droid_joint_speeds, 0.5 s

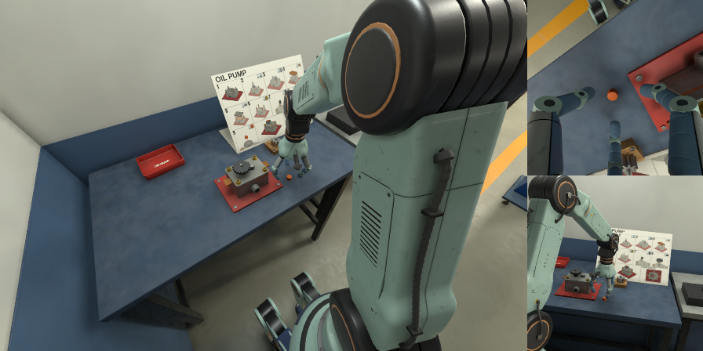R joints 23 9 111 6 50 -56, 383 -160 48, 1 1 -100, 87 49 1, 70, tips 0 -41 146, 42 24 147, -35 20 146. Torso joints 157. Camera 47 167 554, 55 -36 -76, -55 -84 0

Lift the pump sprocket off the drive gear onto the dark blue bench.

[-0.26, -0.19, -0.28, -0.09, 0.46, 0.37, 0.54, 0.000, 0.000, 0.000, -0.007, -0.004, -0.001, 0.000, 0.000, 0.000, 0.000]
